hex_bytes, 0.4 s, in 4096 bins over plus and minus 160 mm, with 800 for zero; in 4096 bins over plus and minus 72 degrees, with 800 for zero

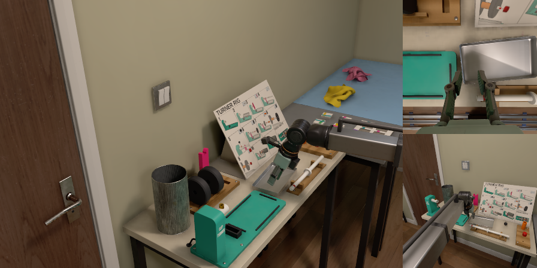R 229 850 1305, -30 93 22, 58 0 81, 34. Camera 915, -2 45 89, 100 5 0

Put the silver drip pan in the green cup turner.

87AC9278681380C7BAA55
